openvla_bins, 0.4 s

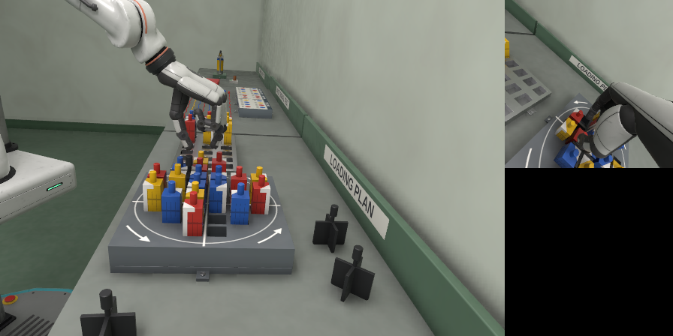R -120 -62 836, -3 91 41, 97 -8 25, 22, tips 21 36 176, 22 97 178, 9 62 104, -14 57 93, -31 56 83. Camera 443, 7 -92 -37

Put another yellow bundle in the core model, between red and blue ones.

122 99 198 128 121 125 41 128 128 128 128 128 128 128 128 129 128 128 128 129 127 128
